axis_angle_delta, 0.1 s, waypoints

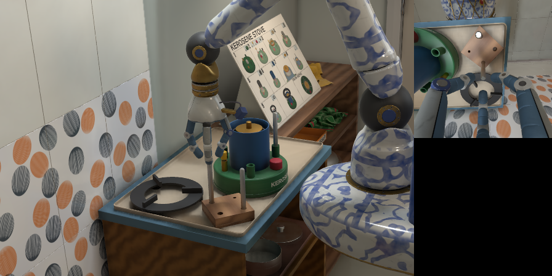R 433 117 958, 0 0 -100, 54 84 0, 33, tips 0 -25 147, 21 12 146, -21 13 147. Base. Camera -292 1380 1610, 46 -80 -39, -88 -48 -6

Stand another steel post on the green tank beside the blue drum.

position: 0.0 0.0 -1.8; gripper: 2.3; thumb: 0.0 0.6 0.0; index: -0.4 -0.2 0.0; middle: 0.5 -0.3 0.0
base: 0.0 -0.1 0.0
